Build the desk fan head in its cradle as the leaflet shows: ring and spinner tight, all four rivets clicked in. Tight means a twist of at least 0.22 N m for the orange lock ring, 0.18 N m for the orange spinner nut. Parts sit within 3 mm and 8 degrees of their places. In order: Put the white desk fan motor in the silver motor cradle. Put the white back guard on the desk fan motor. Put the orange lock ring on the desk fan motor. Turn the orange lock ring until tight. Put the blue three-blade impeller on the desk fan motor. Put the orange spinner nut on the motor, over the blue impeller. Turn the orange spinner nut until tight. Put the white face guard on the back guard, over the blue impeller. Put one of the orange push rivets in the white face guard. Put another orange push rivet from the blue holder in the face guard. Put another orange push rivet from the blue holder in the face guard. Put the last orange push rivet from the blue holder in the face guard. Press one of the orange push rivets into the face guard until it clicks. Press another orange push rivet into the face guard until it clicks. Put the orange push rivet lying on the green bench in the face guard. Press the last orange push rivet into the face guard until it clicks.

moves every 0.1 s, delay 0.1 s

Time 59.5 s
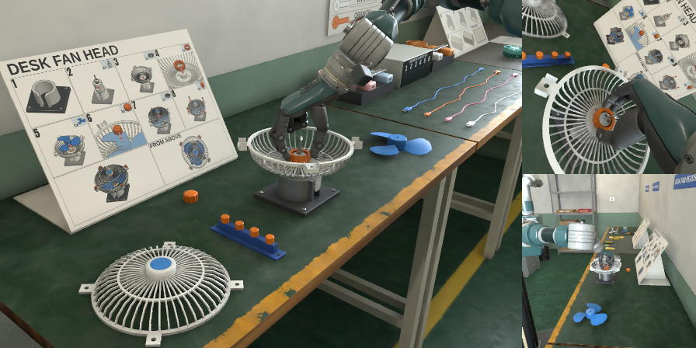C526 R519594478500600500403500522034t515520625i524570626m506570626r490542556l478542551e583524542

R500500498500554500500e453503471
R500500499500554500500e454500466
R501500499500554499500e459498465
R501500498500554499500e463485463
R501500498501553499500e469470463
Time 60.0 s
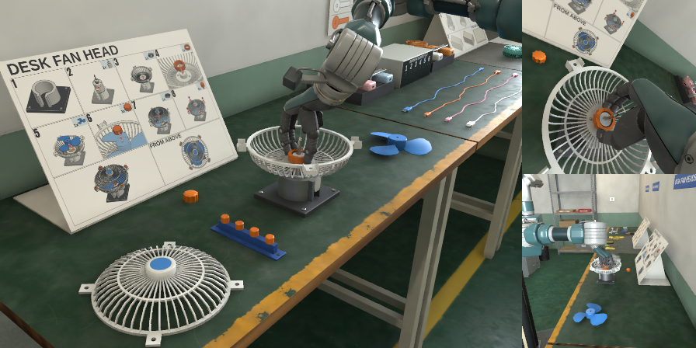C526 R519594478499600499467500594034t514520625i524570626m506570626r490542556l478542551e561523526

R501500498501545499500e477470467
R501500498500537499500e486476476
R501500499499532499500e490479479
R501500499500525499500e492471476
R501500498500513500500
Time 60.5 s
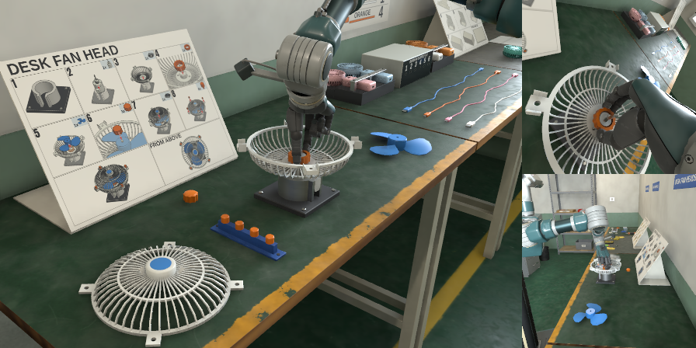C526 R519594479500600501533500594034t514520625i524570626m506570626r490542556l478542551e553508512

R501500498500504500500
hold
R500500499
hold
Rt502511498i499494499m500495498
R501500498500499500500t500501500i500499500m500499500
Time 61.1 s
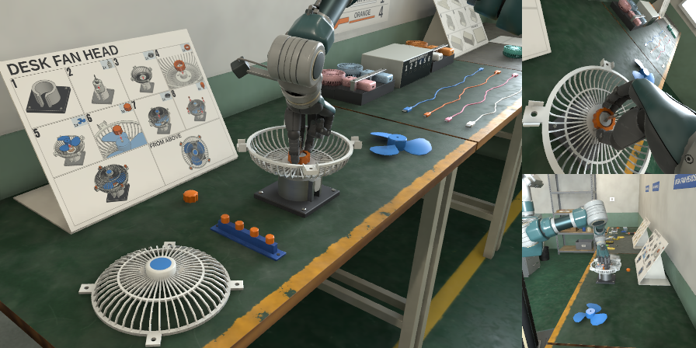C526 R519594478500600500536500593034t515520625i524570626m506570626r490542556l478542551e552507511

R501500498500498500500t500499500i500501500m500501500
R500500499500497500500t500498500i500501500m500501500e500497498
R500500499500487500500t500498500i500502500m500502500
R500500499500467500500t500497500i500502500m500502500
R501499499501451500500t500494500i500508500m500509500r500498502l500499501e513487512
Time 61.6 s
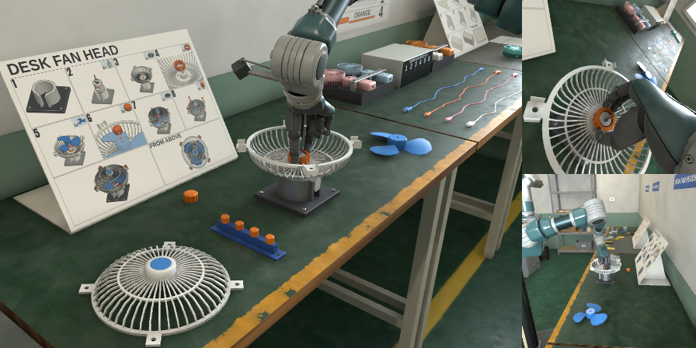C526 R519594478500600500521500598040t515518625i524573626m506573626r490542556l478542551e554505511

R501499499501446500500t500496499i500507499m500509499r500498506l501498505
R501499499500446500500i500504499m500505499l500499504e524500531
R501499499500446500500t500501500l501499503
R501499499500446501500m500499500r500500502l501498503e537512542
R500499498500446501500m500499500r500500502l501499503e545522547
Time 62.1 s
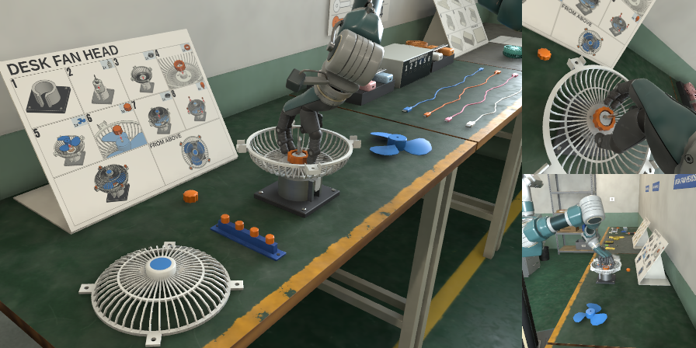C526 R519594478501600500428500569051t515514624i524579625m506581625r490540562l478540555e568504527

R500499500500446501500r500500502
R501500500500446500500r500500502l500500502
R501499499500450500500r500500502
R500499499500457500500r500500502l500500501e522486507
R500500499500461500500e507471493
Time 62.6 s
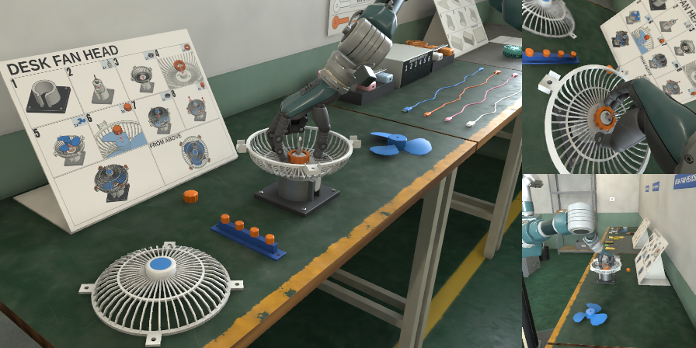C526 R519594478501600501402501479050t515515625i524579625m506580625r490540565l478538559e587505541

R500500499499467500500e497467485
R499499500499476500500e496478488
R498499501500482501500e499496498
R499499500500484501500e504515509
R500500499500483500500
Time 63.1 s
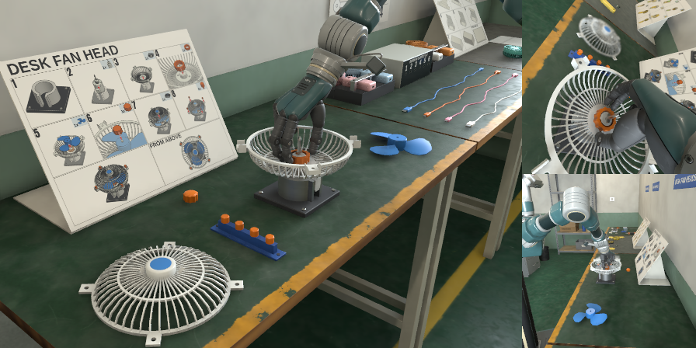C526 R519594478500600501424500435050t515515625i524579625m506580625r490540566l478539559e587498538

R501500499500483500500e509538518
R501500499500481500500e508540516
R501500499501472500500e502548512
R501500499501462500500e492548505
R501500500500455500500
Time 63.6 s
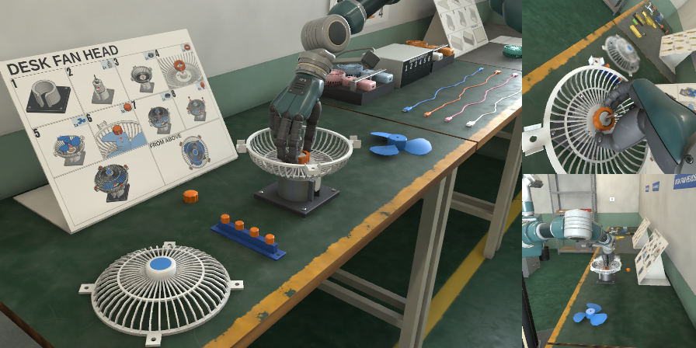C526 R519594478500600501458501409050t515515625i524579625m506580625r490540566l478539559e588520544

R501499498500450500500
R501500497501446500500e461513479
R500500498501445500500
R500500499501445499500e460501471
R501500499501445499500
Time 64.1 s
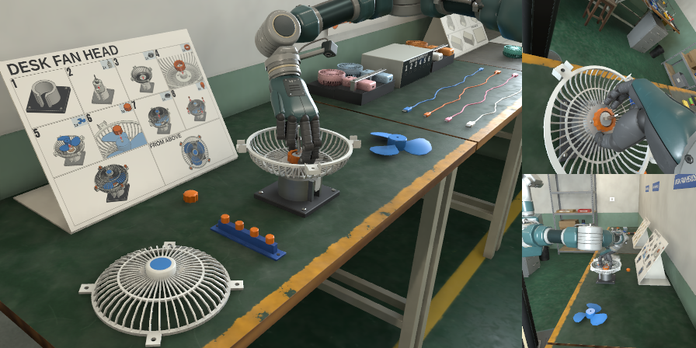C526 R519594478500600500559500419050t515515625i524579625m506580625r490540566l478539559e570527534

R501499499502445500500e464494467
R501500499502445500500e469491468
R500499500502446501500
R500500500502446501500e480492475
R500500500502457500500
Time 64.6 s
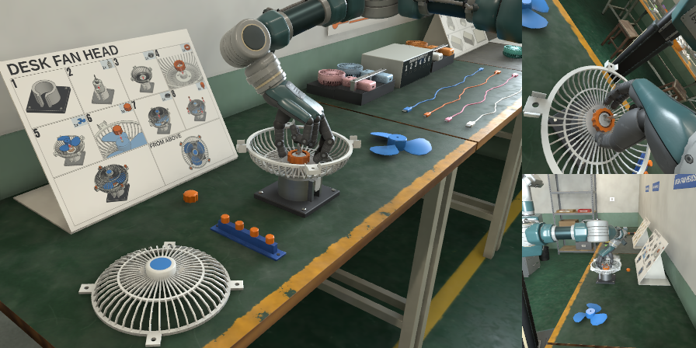C526 R519594478500600499600500497050t515515625i524579625m506580625r490540566l478539559e555524520

R500499500502479500500
hold
R500500500501499501500
hold
R500500498501500500500
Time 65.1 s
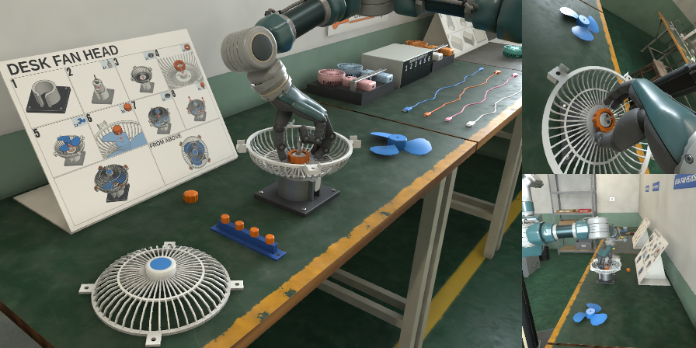C526 R519594478500600500597500526050t515515625i524579625m506580625r490540566l478539559e554523517

hold
hold
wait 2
R501499500
hold
hold
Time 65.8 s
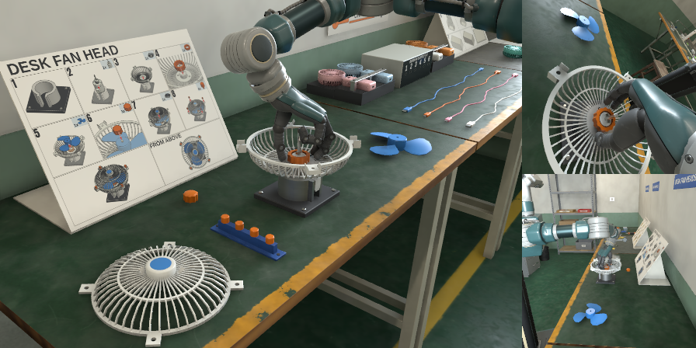C526 R519594478500600500597500526050t515515625i524579625m506580625r490540566l478539559e554523517

R501500499
hold
Rt500503500i500498500m500498500
R501499498500504500500t500505500i500495500m500495500
R500499497500506500500
R500500498500505500500t500504500i500496500m500495500
Rt500499500i500496500m500496500
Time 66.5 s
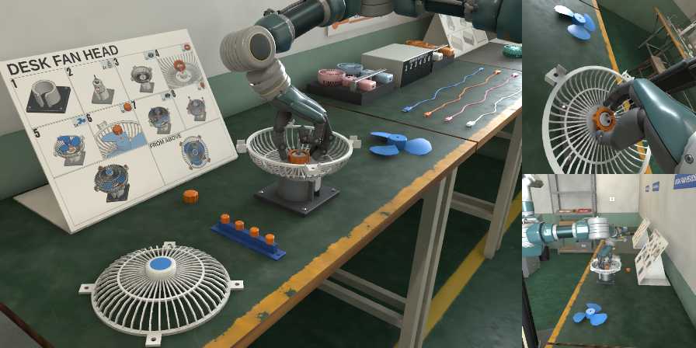C526 R519594478500600500598500520041t515519625i524574625m506574625r490540566l478539559e554524518

Ri500496500m500496500
Ri500496500m500496500
Ri500496500m500496500
R500499499500503500500t501501500i500501500m501500500
R500500499500522500500t501509499i499498500m500498499r500500499e505503507
R500500499500542501500t501516497i499494499m500494498r500500497l501501498
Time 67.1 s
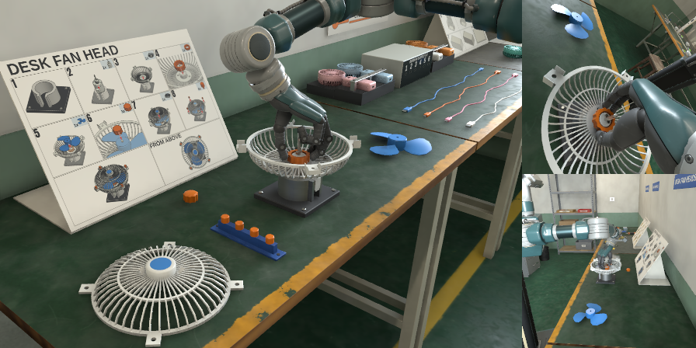C526 R519594478500600500599500514038t515518625i524571625m507571625r490540566l478539559e555524519

R500500499500552501500t502520496i499491498m499491497l501501497e519505523
R501499499499554500500t502518496r500500497
R501499499499554500500t502518496i499490498m500489497r500500497l501500498e529501529
R501499499499553500500m500489497l501501498
R500499499500553501500t503518496r500500497l500500498e538498530
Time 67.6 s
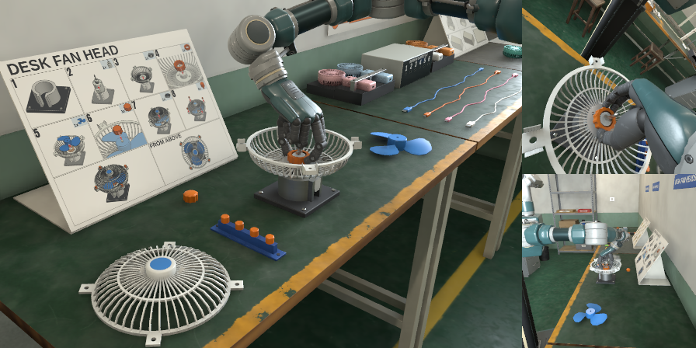C526 R519594478500600501568500426034t514521624i524570625m506571625r490540562l479539556e568526533

R500499499500554501500t503519496l500500498
R500499499499554501500r500501497l500500498e539493524
R500499499499553501500
R500499499500549501500r500501498l500501498e530481513
R500499499500544501500
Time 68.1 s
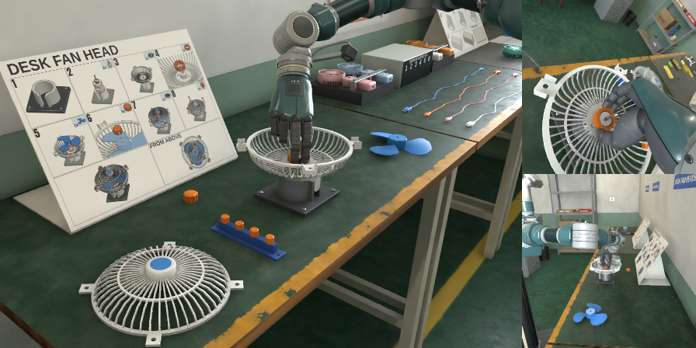C526 R519594478501600500476501403034t515521624i524570625m507570625r490541558l479540553e587520544

R501499499500538501500e513467500
R501499499500531501500r500501499l500501499
R501499499500526500500e501477495
R501499499500524500500t501516497i499491498m499491497r500501499e504496501
R502499498500525500500t501513498i499493499m500492498r500501499e506514506
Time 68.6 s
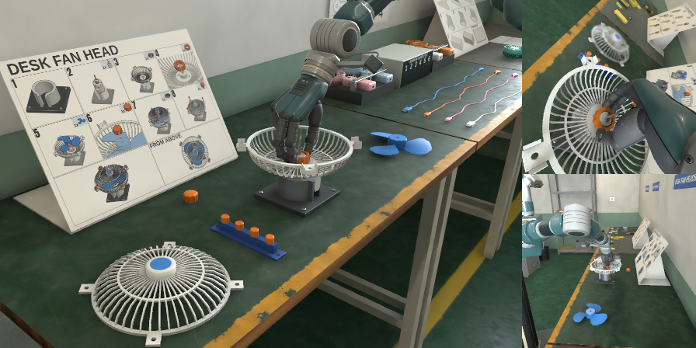C526 R519594478501600500421501438034t515520624i524570625m506570625r490542556l478542551e590508543

R501499498500531500500e507531510
R500499499500536500500t502514497i499493498e502540508
R500499500500540501500t503517496i499492498m499491497e494542502
R500499499500547501500t503519495i498491497m499490496
R500499499500552500500
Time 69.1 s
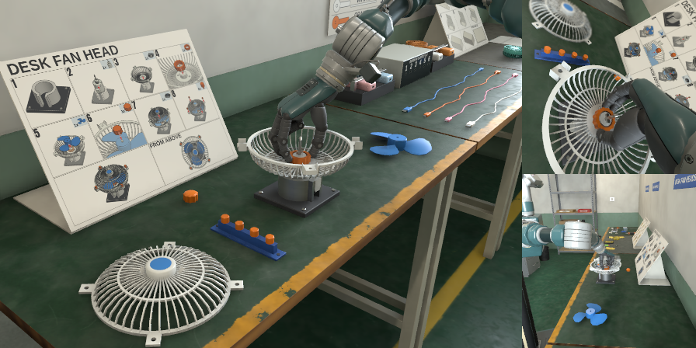C526 R519595478501600500400501503034t515520624i524570625m506570625r490543556l478542551e588526545

R500499498500554500500t502519496
R500499498500547500500i499491498
R500499498501527500500
R501499499501509500500
Rt502519496m500491497
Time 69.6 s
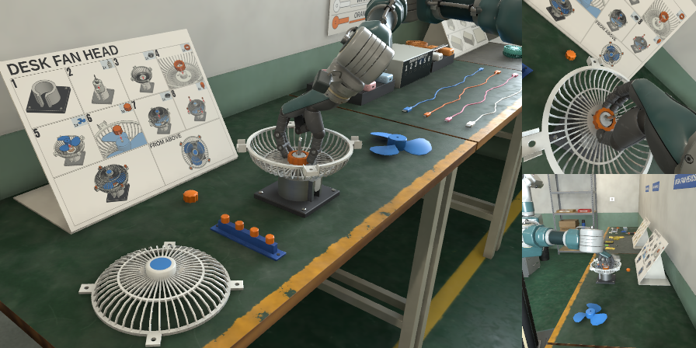C526 R519595478500600500422500562034t515520624i524569625m506570625r490543556l478542551e573530536

Rt502514498i499494499m500493498
hold
hold
R500498498
hold
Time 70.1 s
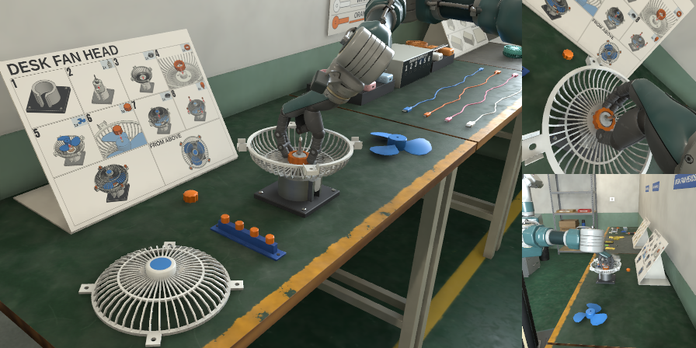C526 R519595478500600500422500562035t515520625i524570625m506570625r490543556l478542551e573530536

hold
R500499498500505500500e496498497
R501499498500510500500t502523494i499489497m499489496r499500501l501500501e492499494
R501499498500512500500t503533489i498484495m499484494
R501499499500512500500t504533489
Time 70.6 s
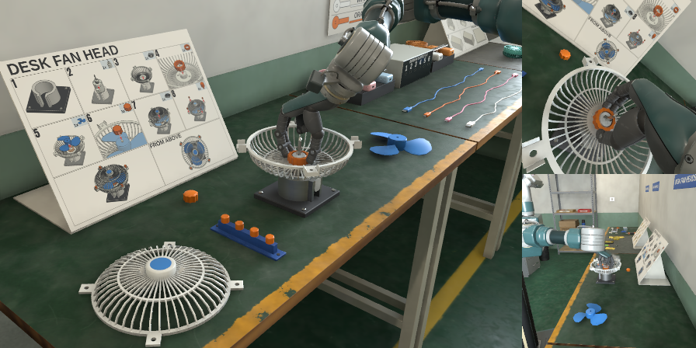C526 R519594478500600500428500569034t514520624i524569625m506570625r490543556l478542551e570530534

R500499499500512500500t505534489i498483495m500482493r500500499
R500499499500511500500l500500499
R500498499500511500500e493500494
R501499498500512500500e491494493
R501499498500512500500
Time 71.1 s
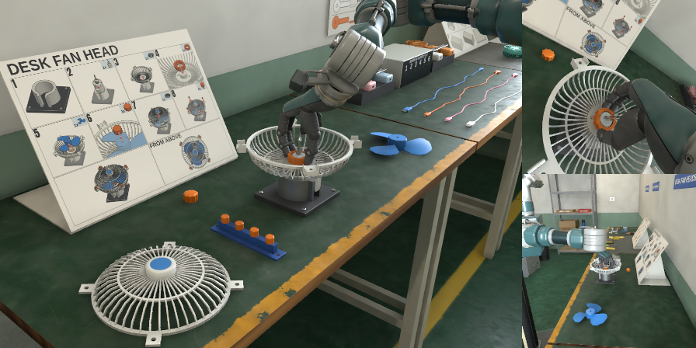C526 R519595478500600500446500584033t513521624i524569625m507570625r490543556l478542551e565530530

R501499498500512500500t506536488i497482495m499481493
R501499499500511500500t507540485i497480494m499479492
R500499499500511500500t508544481i497478492m498477490
R500499498500512499500t509546480i497477492m498476489
R500499498500512499500
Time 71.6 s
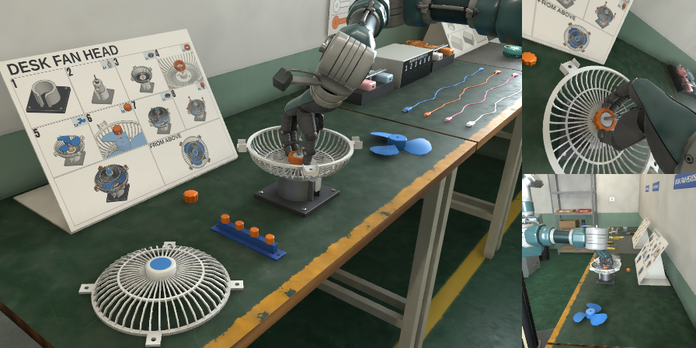C526 R519595478500600500463500593032t512521624i525568625m506570625r490543556l478542551e562532527

R501499498500512500500m500475489
R501499498500512500500
R501499498500512500500
R501499498500511500500t514545480r500501500
R501499498500509500500
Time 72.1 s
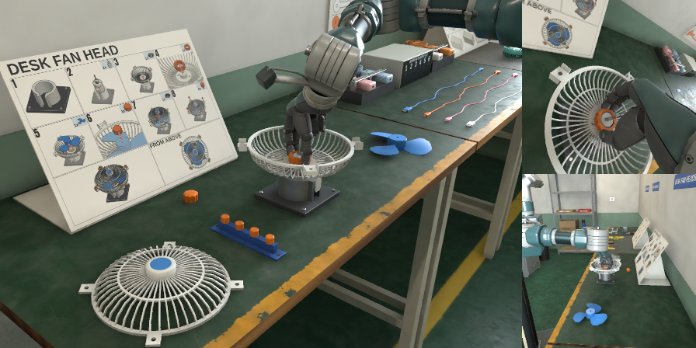C526 R519594478500600500486500599032t508522624i525567625m507571626r490543556l478542551e559535524

R501499498500506500500
R501499498500505500500t517545480m498474488
R501499498500505500500
R501499498500504499500
R501499498500504499500t518545480i495478492
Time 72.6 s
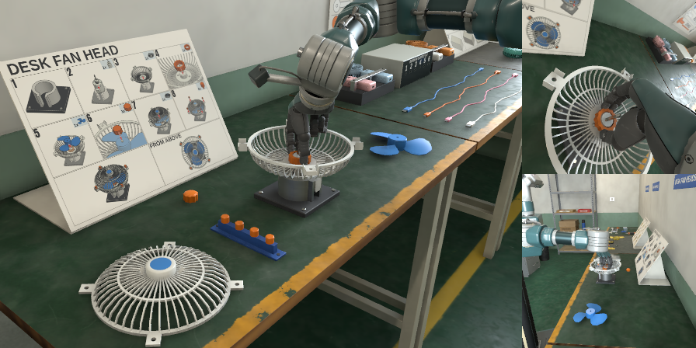C526 R519594478500600501494499600032t509522624i526567625m509571626r490543556l478542551e558535523

R501499498500505500500
R501499498499505500500t518545479i495478491m496473488
R501499498499505500500
R501499499500500500500
hold
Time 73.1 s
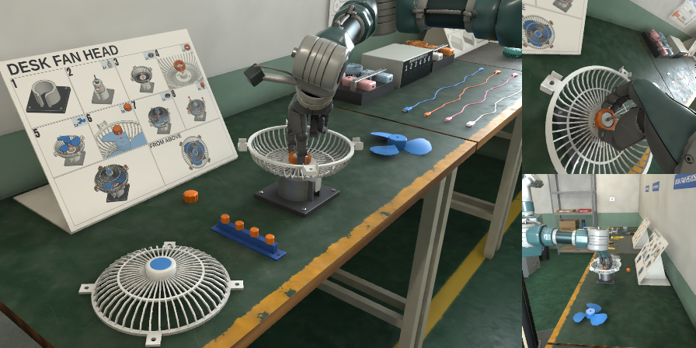C526 R519594478500600500500500600031t512523624i525567625m503570626r490543556l478542551e557534522

hold
Rt516545479i495476491m502476489
hold
Rt515542483i496478492m502477490
Rt506520495i498490497m502489496
Rt499500500i501500500m501500500
Rt499499500i500501500m499501500e499495499
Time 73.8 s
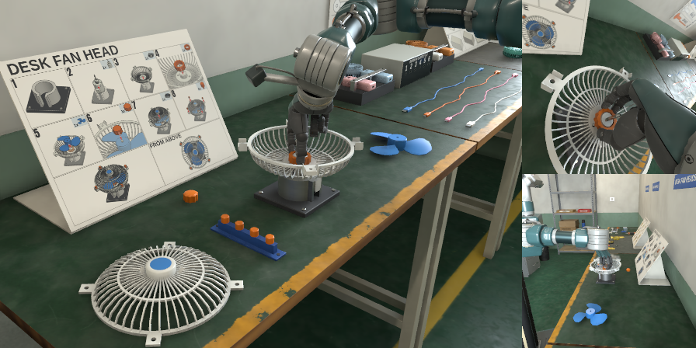C526 R519594478500600500497500600033t513521624i525568625m503571626r490543556l478542551e558534523

Rt500499500i500502500m499501500e498490498
R501500498t501499500i500502500m499501500e498490498
Rt501497499i500504500m500503500e498492498
Rt501493499i499510499m501509499r500498503l500499504
Rt501494500i498510500m503509500r500499503l500499503e500491498
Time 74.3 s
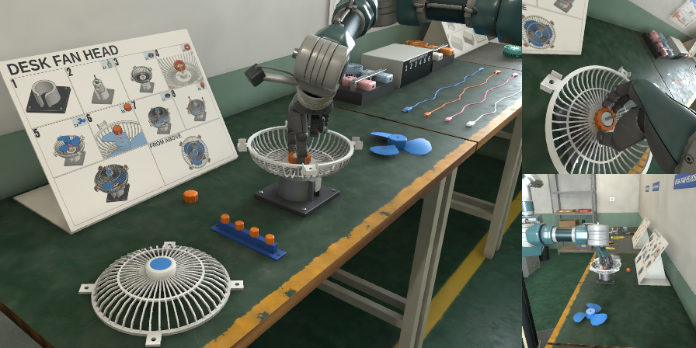C526 R519594478500600500498500600044t513516624i525575625m503576626r490543557l478541552e557529522

Rt501497500i499505500m503505499r500498506l501498505
Rm502499500r500499504l500500503
Rt501501500i500499500m501498500r500500502l500501503
Rr500500502l500500502
Rr500500502
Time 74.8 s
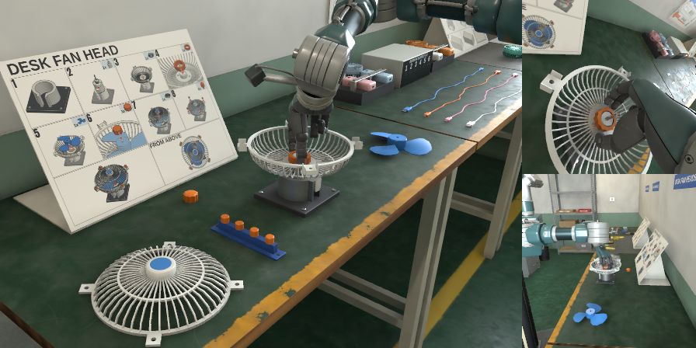C526 R519594478500600500498500600050t515514624i524580625m506579625r490541564l478540558e557527521

Rr500500502
Rr500500502l501500501
R501500500
hold
Rr500499501l500499501
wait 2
R500491499e500488499
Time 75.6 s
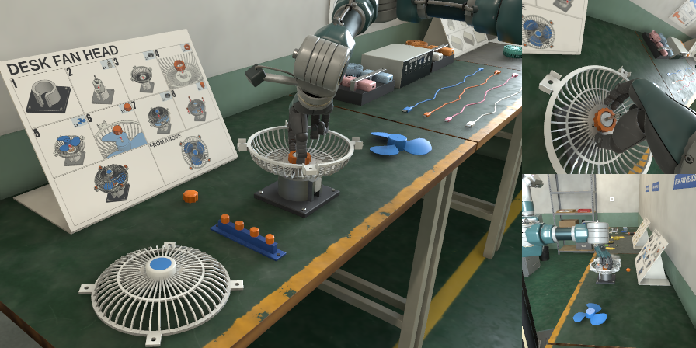C526 R519595478500600500498500600050t515514624i524580625m506579625r490540566l478539559e557527522

R500482499e500474497
R501474498e502465497
R501470498e504460495
R501471499e505462494
R501477499e505470495
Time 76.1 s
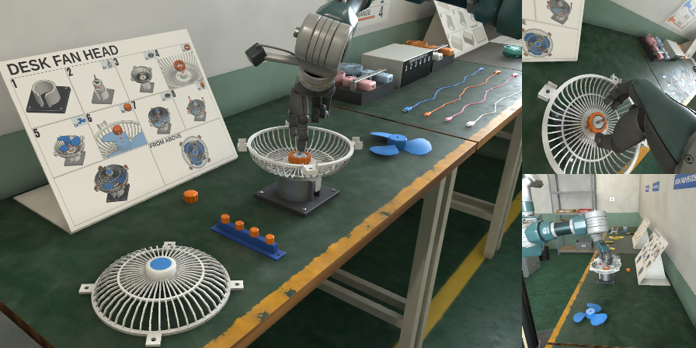C526 R519583478500600500498500600050t515514624i524580625m506579625r490540566l478539560e558509519

R501488499e503484497
R500496499
hold
hold
B500500499
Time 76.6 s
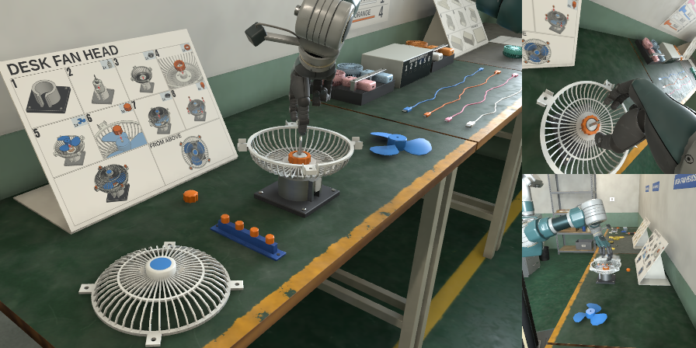C526 R519579478500600500498500600050t515514624i524580625m506579625r490540566l478539560e559505519

B498504491
B495511476
B493520459
B491526445
B489531436
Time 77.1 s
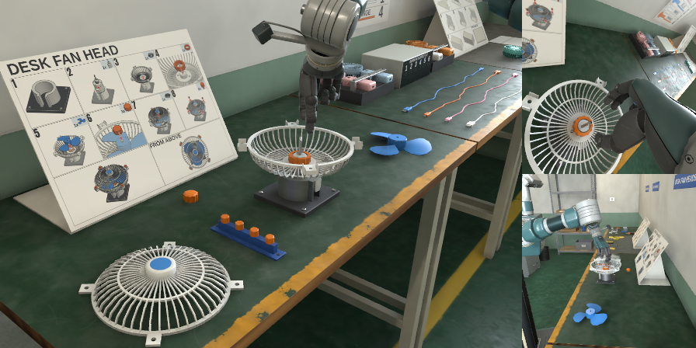C526 R527578482500600500512500599050t515514624i524580625m506579625r490540566l478539560e570505517

B488532432
B488532434
B490529440
B492524450
B494517463
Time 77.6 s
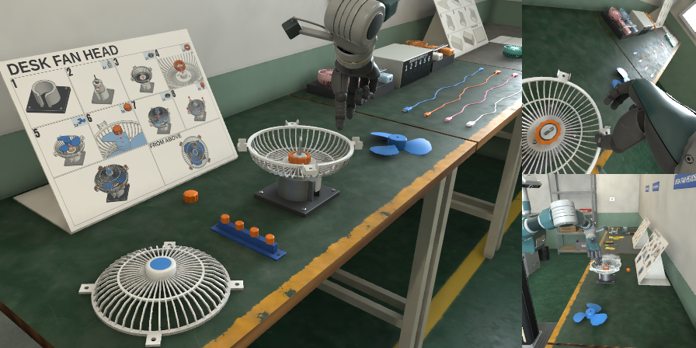C526 R541578485500600500532500595050t515514624i524580625m506579625r490540566l478539560e593505510

B496509480
hold
hold
hold
hold
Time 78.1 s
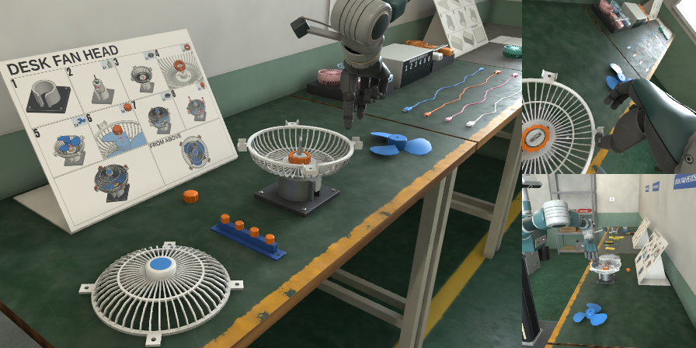C526 R544579486500600500536500593050t515514624i524580625m506579625r490540566l478539560e596505508

hold
hold
hold
hold
R508496509500498500500t500496500i500504500m501504500e513486502
R516493522500497500500e527482507
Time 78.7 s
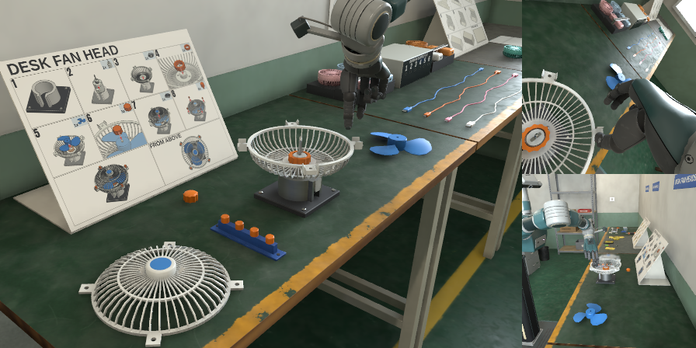C526 R544578487500600500534500594052t515513624i524580625m506580625r490540566l478539560e598503508

R526495535500495500500m500503500e543491516
R532500545500494500500e553502520
R535503549501493500500
R535503549501493500500
R534503549501493500500
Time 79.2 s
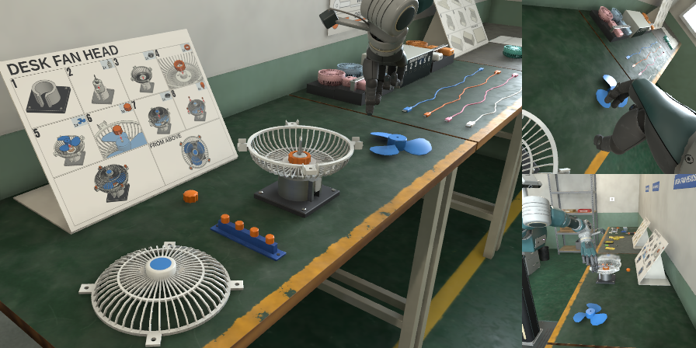C526 R562578511500600500524500597058t515510624i524583625m506583625r490540566l478539560e627503517

R534503549501493500500
R535506549501494500500
R533511547501494500500
R528525539501495500500e543533498
R521537530501496500500
